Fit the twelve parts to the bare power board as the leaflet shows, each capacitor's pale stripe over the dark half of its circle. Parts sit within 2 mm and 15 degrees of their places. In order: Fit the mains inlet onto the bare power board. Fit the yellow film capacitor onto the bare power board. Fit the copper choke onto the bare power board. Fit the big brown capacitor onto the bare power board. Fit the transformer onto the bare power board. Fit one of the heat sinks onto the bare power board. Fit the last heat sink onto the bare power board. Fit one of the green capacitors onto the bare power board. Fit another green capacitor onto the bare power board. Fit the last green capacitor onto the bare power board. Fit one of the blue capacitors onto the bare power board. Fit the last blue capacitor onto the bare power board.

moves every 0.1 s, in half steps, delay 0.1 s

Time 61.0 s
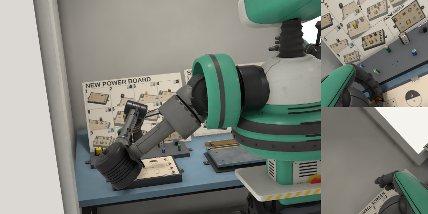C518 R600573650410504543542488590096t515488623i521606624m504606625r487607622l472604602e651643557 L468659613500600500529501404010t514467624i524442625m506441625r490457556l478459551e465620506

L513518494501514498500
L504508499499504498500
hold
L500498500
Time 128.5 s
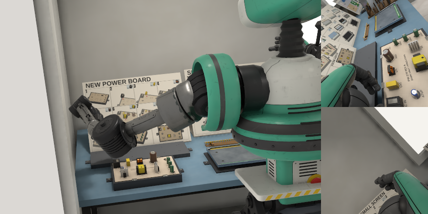C518 R600573650410504543542488590096t515488623i521606624m504606625r487607622l472604602e651643557 L450657617504600499418503443025t515473624i523434626m506433625r490459565l479460558e460609531

L475506617500410506500
L476516608500416506500
L480528593500428506500l501501501
L486532568501446504500
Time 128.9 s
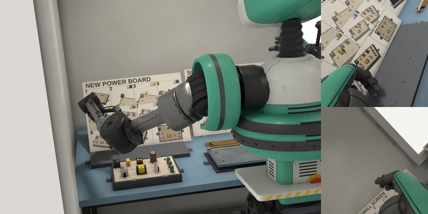C518 R600573650410504543542488590096t515488623i521606624m504606625r487607622l472604602e651643557 L444660641500600499468499405025t515473624i523434626m506433625r490460566l478461559e466611542

L491526542501466504500
L495516520501484504500
hold
hold
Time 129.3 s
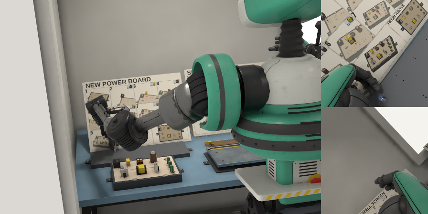C518 R600573650410504543542488590096t515488623i521606624m504606625r487607622l472604602e651643557 L443663647499600499483499402025t515473624i523434626m506433625r490460566l479461560e468612546

L501502498502500499500
hold
L500500500
hold
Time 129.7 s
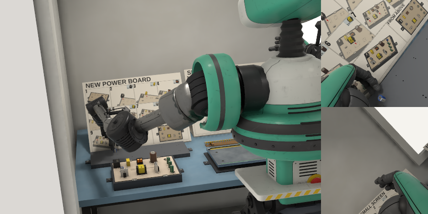C518 R600573650410504543542488590096t515488623i521606624m504606625r487607622l472604602e651643557 L443664647499600500483500402025t515473624i523434626m506433625r490460566l479461560e468612546

hold
L502510499t500498500i500504499m500503500
L502520501t500496500i500506499m500505500
L502524501t500496500i500506500m500505500
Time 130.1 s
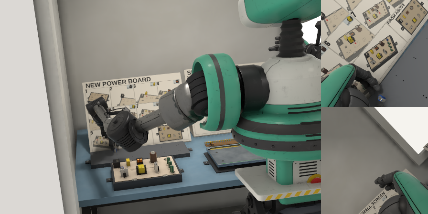C518 R600573650410504543542488590096t515488623i521606624m504606625r487607622l472604602e651643557 L444665647499600500483500402020t515472624i523437625m506436625r490460566l479461560e469613546

L501518502t500496500m500505500
L500510500t500496500i500504500m500505500
Li500505500m500505500
Lt500496500i500505500m500505500
